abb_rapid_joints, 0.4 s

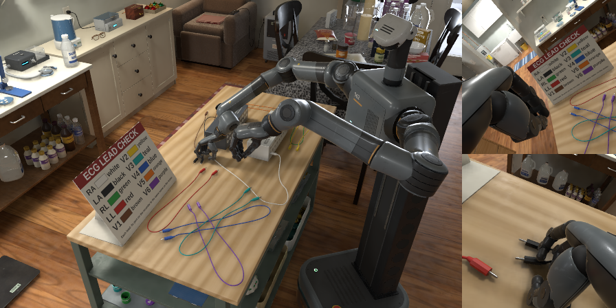R joints 49 71 -78 66 -110 27 -107, 625 -432 10, 14 29 -95, 73 -68 -10, 11, tips 17 27 108, 26 65 108, 6 44 75, -13 40 67. L joints 76 78 -54 116 82 -56 30, 615 141 426, 16 -10 -98, -84 52 -19, 0, tips 16 -42 122, 24 -52 125, 6 -51 124, -13 -52 121. Torso joints 702. Base. Camera 905 1117 1129, -21 -80 -57, -97 25 0
T_ROB_R: MoveAbsJ [48.9,71.2,-78.1,65.6,-110.0,27.2,-107.3], vmax, fine, tool0;
T_ROB_R: g_MoveTo 10.6;
T_ROB_R: Set_thumb [17.3,27.1,108.1];
T_ROB_R: Set_index [25.6,64.8,107.8];
T_ROB_R: Set_middle [5.6,43.7,74.9];
T_ROB_R: Set_ring [-13.1,40.5,66.6];
T_ROB_L: MoveAbsJ [75.8,78.2,-54.4,115.7,82.2,-56.4,29.6], vmax, fine, tool0;
T_ROB_L: g_MoveTo 0.0;
T_ROB_L: Set_thumb [16.2,-41.7,121.8];
T_ROB_L: Set_index [23.9,-52.3,124.6];
T_ROB_L: Set_middle [5.6,-50.6,124.4];
T_ROB_L: Set_ring [-13.0,-51.5,121.0];
Set_torso [701.9];
Set_base [0.0,0.0,0.0];

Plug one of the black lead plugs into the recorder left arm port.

T_ROB_R: MoveAbsJ [48.4,71.5,-78.4,66.9,-111.6,27.1,-105.3], vmax, fine, tool0;
T_ROB_R: g_MoveTo 11.0;
T_ROB_R: Set_thumb [17.3,26.8,108.4];
T_ROB_R: Set_index [25.6,65.8,109.8];
T_ROB_R: Set_middle [5.6,43.7,74.6];
T_ROB_R: Set_ring [-13.2,40.5,66.3];
T_ROB_L: MoveAbsJ [75.9,77.9,-54.5,115.4,82.1,-56.5,29.6], vmax, fine, tool0;
T_ROB_L: Set_thumb [16.2,-42.0,121.4];
T_ROB_L: Set_index [24.0,-49.9,123.9];
T_ROB_L: Set_middle [5.6,-50.8,123.8];
T_ROB_L: Set_ring [-12.6,-51.9,121.1];
